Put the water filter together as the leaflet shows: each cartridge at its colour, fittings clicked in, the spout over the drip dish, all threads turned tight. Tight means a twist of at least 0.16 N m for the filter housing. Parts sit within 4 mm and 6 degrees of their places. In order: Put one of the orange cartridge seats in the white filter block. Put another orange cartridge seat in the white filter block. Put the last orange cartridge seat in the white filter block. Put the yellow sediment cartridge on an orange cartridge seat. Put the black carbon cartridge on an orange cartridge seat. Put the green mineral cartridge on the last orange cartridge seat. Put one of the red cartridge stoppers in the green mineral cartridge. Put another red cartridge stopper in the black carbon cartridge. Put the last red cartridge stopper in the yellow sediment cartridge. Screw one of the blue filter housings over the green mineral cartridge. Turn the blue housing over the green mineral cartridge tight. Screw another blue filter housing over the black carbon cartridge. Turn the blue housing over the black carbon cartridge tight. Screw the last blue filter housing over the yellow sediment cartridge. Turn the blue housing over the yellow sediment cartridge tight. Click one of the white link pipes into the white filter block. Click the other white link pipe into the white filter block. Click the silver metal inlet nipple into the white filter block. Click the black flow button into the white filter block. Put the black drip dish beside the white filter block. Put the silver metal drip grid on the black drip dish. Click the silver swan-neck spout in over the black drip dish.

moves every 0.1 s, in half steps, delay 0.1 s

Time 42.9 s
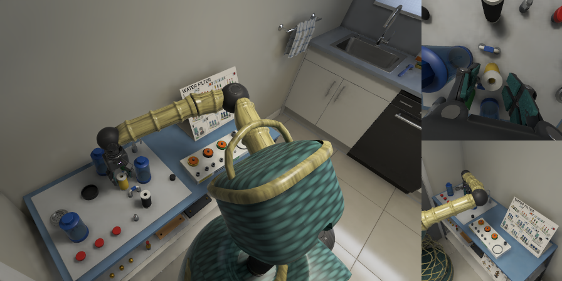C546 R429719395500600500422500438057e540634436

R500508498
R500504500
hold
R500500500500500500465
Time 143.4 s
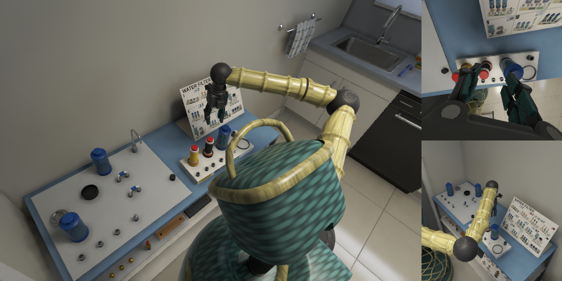C546 R523680456500600500595500531052e641625430

R413500472500462500500
R415502472500462502500
R417504474500464502500e425502524
R415504474500464502500
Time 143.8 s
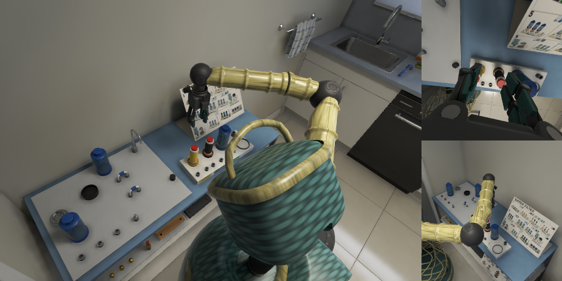C546 R504679450500600500582500557052e624621435

R415506472500464500500
R413504472500462500500
R415504472500462502500
R417506474500464502500e422508512
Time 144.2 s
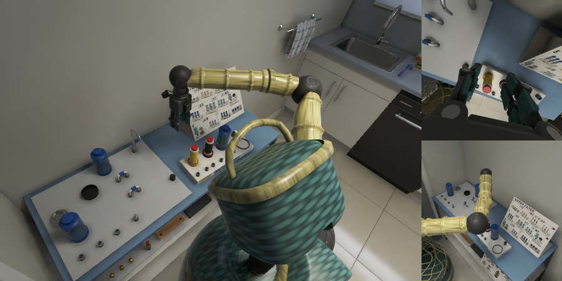C546 R485680444501600500562500578052e605621440

R417506474500464502500
R413506474500462502500
R415506472502462500500
R415504472502464500500
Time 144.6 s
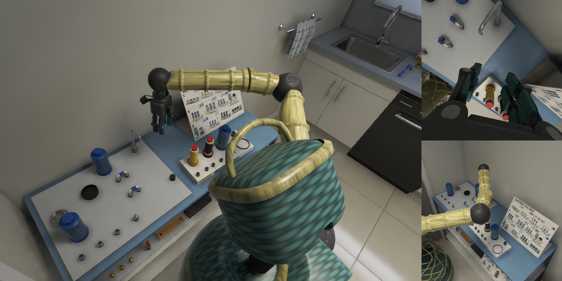C546 R466682438500600499538501593052e587622441

R415504472500464502500
R415506472500462502500e416518496
R415506474500464500500
R415506474500464500500
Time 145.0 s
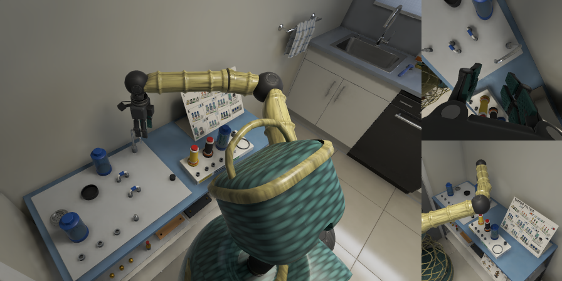C546 R447683432500600500510500600052e567623440

R415506472500464502500
R415508472500462502500
R415508474502462502500
R415510474502464502500
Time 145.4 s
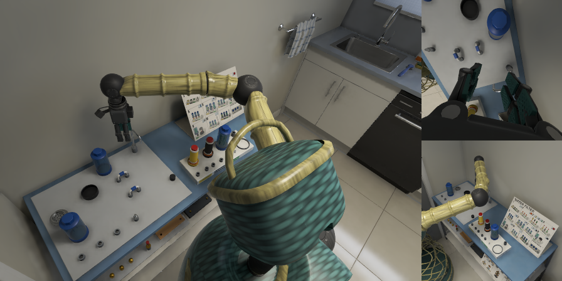C546 R428685426501600499481501598052e548626437

R417514472500464502500
R425518476500466502500
R433520480500470502500
R448520485502478502500
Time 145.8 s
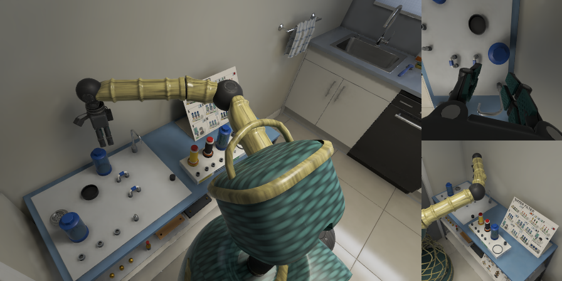C546 R410688420501600499455501589052e530629430

R464522487502490502500
R480518493
R490516498500500500500
R496510500
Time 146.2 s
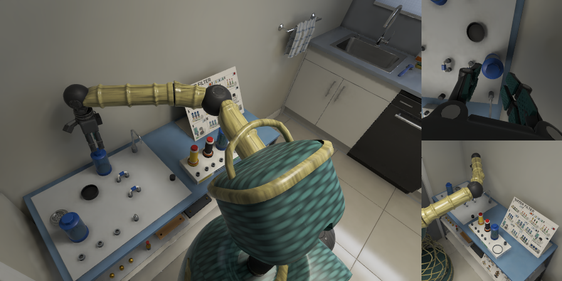C546 R401692417500600500446500584052e522632427

R498504500
R500500500
hold
hold
hold
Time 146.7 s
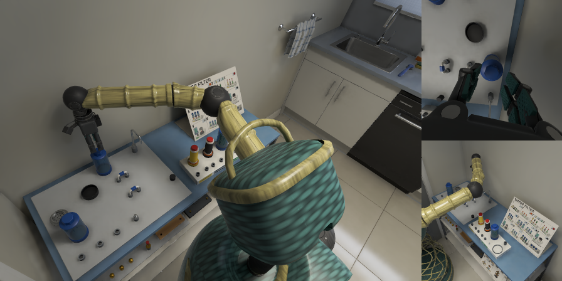C546 R400694417500600500446500584052e521633426

hold
R502500500
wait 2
R500502500
R500510500500504500500
R500520500500506500500e502518504
